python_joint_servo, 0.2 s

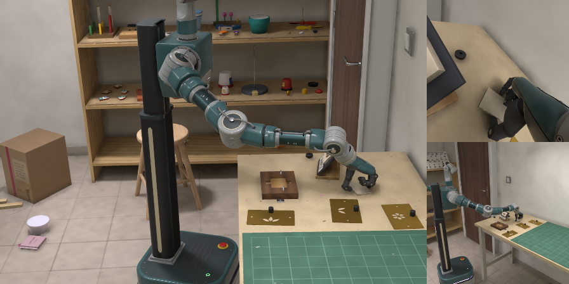R joints 61 34 -49 47 76 -58 -33, 722 -275 1, 0 0 -100, 85 52 0, 35, tips 15 13 111, 15 81 111, 6 44 74, -10 40 66, -21 39 60. Torso joints 641. Base. Camera 820 -2098 960, -28 87 -40, 95 29 -4
arm.servo_j([1.060, 0.602, -0.850, 0.820, 1.331, -1.004, -0.583])
arm.gripper.move(0.035)
arm.move_thumb(0.015, 0.013, 0.111)
arm.move_index(0.015, 0.081, 0.111)
arm.move_middle(0.006, 0.044, 0.074)
arm.move_ring(-0.010, 0.040, 0.066)
arm.move_little(-0.021, 0.039, 0.060)
torso.move(0.641)
base.move(0.000, 0.000, 0.000)

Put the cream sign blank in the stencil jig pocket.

arm.servo_j([1.057, 0.598, -0.847, 0.811, 1.334, -0.999, -0.593])
arm.gripper.move(0.028)
arm.move_thumb(0.015, 0.018, 0.110)
arm.move_index(0.015, 0.077, 0.111)
arm.move_middle(0.006, 0.044, 0.071)
arm.move_ring(-0.010, 0.040, 0.063)
arm.move_little(-0.020, 0.039, 0.057)
